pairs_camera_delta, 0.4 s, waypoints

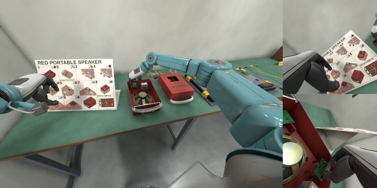R -48 -75 673, -9 46 88, -98 14 -17, 7, tips 15 33 124, 16 64 125, 7 45 63. L -316 4 352, -11 39 92, 26 90 -35, 23, tips 15 -20 124, 15 -73 125, 6 -43 74. Base. Head -29 43. Camera 484, 0 -73 -68

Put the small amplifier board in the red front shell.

R: position x=-1 y=+4 z=+2 rotation rx=+0.2 ry=+0.0 rz=+0.6 grip=-7 thumb thumb_x=+1 thumb_y=+13 thumb_z=-4 index index_x=+1 index_y=-13 index_z=-4 middle middle_x=+0 middle_y=+0 middle_z=+0 | L: grip=-1 thumb thumb_x=+0 thumb_y=+0 thumb_z=+0 index index_x=-1 index_y=+0 index_z=+0 middle middle_x=+0 middle_y=+0 middle_z=+0 | base forward=+0 left=+0 turn_left=+0.0
